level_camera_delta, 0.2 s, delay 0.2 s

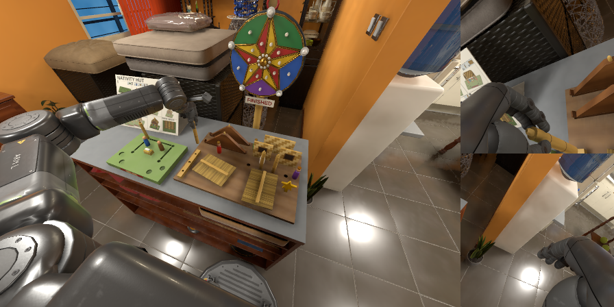R 504 146 145, 0 100 0, 50 0 87, 96, tips 15 -12 123, 21 106 124, 4 106 125, -13 107 122, -28 104 102. L -162 400 548, 0 100 3, 3 3 -100, 7, tips 16 -35 124, 24 -57 125, 6 -57 125, -11 -43 56, -22 -42 51. Base. Head 20 46. Camera 607, 0 73 68, 100 1 0

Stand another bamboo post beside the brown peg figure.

R500500500 L405524531500500500493t501486495i498507497m500507496r500501500l501501500 E500500
